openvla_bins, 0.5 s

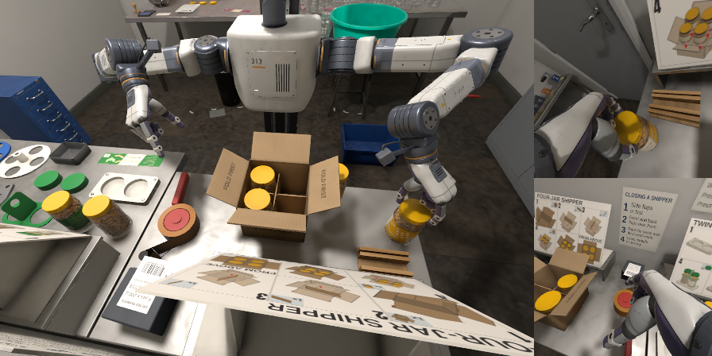R -246 -101 607, 53 64 56, -18 73 -66, 72, tips 15 -13 123, 16 106 124, 6 44 74, -10 40 67, -21 39 60. L 359 77 572, 6 64 76, -59 -59 55, 41, tips 15 -8 124, 15 -85 125, 6 -44 70, -9 -40 62, -21 -40 56. Base. Camera 635, -5 -64 -76

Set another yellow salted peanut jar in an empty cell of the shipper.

128 128 128 128 128 128 192 128 128 128 128 128 128 128 128 128 128 128 128 128 128 128 127 118 115 128 128 128 69 128 123 127 128 133 127 128 127 125 128 127 126 128 127 126 128 128 128
